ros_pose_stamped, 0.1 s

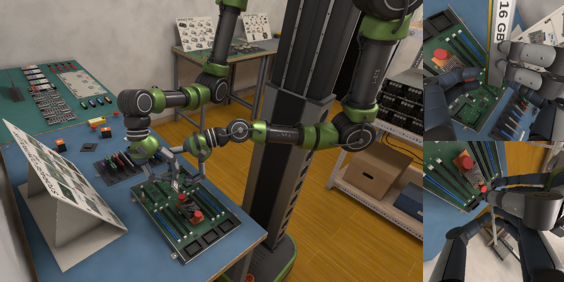R 486 -41 182, -33 66 -67, -73 27 62, 1, tips 0 -10 144, 12 7 146, -12 7 146. L 457 -57 153, 64 -11 -76, 49 -71 51, 41, tips 0 30 129, 12 -28 130, -12 -29 130. Base. Camera 829 411 702, -61 -55 -57, -71 71 7
right_pose: {position: {x: 0.4864, y: -0.0413, z: 0.1815}, orientation: {x: -0.449, y: 0.797, z: 0.403, w: 0.021}}
right_gripper: {position: 0.0006}
right_thumb: {thumb_x: 0.0000, thumb_y: -0.0104, thumb_z: 0.1445}
right_index: {index_x: 0.0115, index_y: 0.0072, index_z: 0.1464}
right_middle: {middle_x: -0.0115, middle_y: 0.0074, middle_z: 0.1460}
left_pose: {position: {x: 0.4571, y: -0.0566, z: 0.1534}, orientation: {x: 0.875, y: 0.340, z: 0.297, w: 0.178}}
left_gripper: {position: 0.0412}
left_thumb: {thumb_x: 0.0000, thumb_y: 0.0298, thumb_z: 0.1295}
left_index: {index_x: 0.0115, index_y: -0.0284, index_z: 0.1303}
left_middle: {middle_x: -0.0115, middle_y: -0.0285, middle_z: 0.1302}
base: {forward: 0.0000, left: 0.0000, turn_left: 0.000}

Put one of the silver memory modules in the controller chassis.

right_pose: {position: {x: 0.4862, y: -0.0412, z: 0.1817}, orientation: {x: -0.449, y: 0.797, z: 0.403, w: 0.021}}
right_gripper: {position: 0.0000}
right_thumb: {thumb_x: 0.0000, thumb_y: 0.0044, thumb_z: 0.1376}
right_index: {index_x: 0.0115, index_y: -0.0047, index_z: 0.1412}
right_middle: {middle_x: -0.0115, middle_y: -0.0031, middle_z: 0.1411}
left_pose: {position: {x: 0.4384, y: -0.0534, z: 0.1758}, orientation: {x: 0.875, y: 0.339, z: 0.297, w: 0.178}}
left_gripper: {position: 0.0416}
left_thumb: {thumb_x: 0.0000, thumb_y: 0.0299, thumb_z: 0.1294}
left_index: {index_x: 0.0115, index_y: -0.0281, index_z: 0.1301}
left_middle: {middle_x: -0.0115, middle_y: -0.0287, middle_z: 0.1302}
base: {forward: -0.0001, left: -0.0001, turn_left: 0.000}
